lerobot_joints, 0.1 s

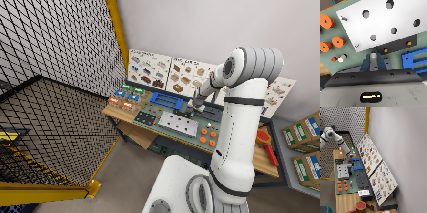R joints -21 37 114 -1 30 29, 514 172 892, 0 0 -100, 13 99 0, 19. Torso joints 549. Base. Camera -9 184 1574, 55 28 -79, 46 -89 0
{"j1.pos": -20.9, "j2.pos": 36.6, "j3.pos": 113.7, "j4.pos": -0.6, "j5.pos": 29.7, "j6.pos": 28.7, "grip.pos": 18, "t1.pos": 548.9, "forward.pos": 0.0, "left.pos": 0.0, "turn_left.pos": 0.0}

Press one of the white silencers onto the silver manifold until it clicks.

{"j1.pos": -26.8, "j2.pos": 38.1, "j3.pos": 110.0, "j4.pos": 0.5, "j5.pos": 31.9, "j6.pos": 29.9, "grip.pos": 0, "t1.pos": 548.9, "forward.pos": 0.2, "left.pos": 0.0, "turn_left.pos": 0.0}
